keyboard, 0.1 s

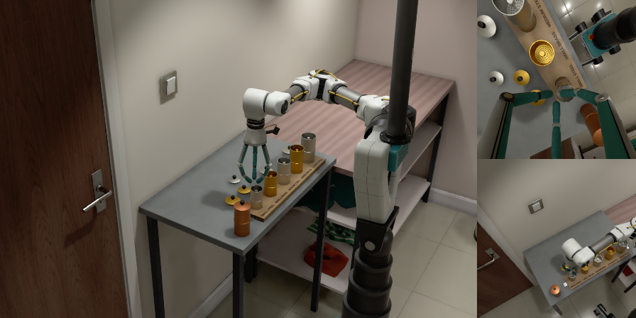R 60 1104 1742, 0 100 -4, -5 -4 -100, 16, tips 0 -15 198, 13 7 199, -13 7 199. Base. Camera 1223, 0 51 86, 100 0 0

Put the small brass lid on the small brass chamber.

> a7 f7 w20 z25 thumb 0 -2 1 index 2 1 1 middle -2 2 1
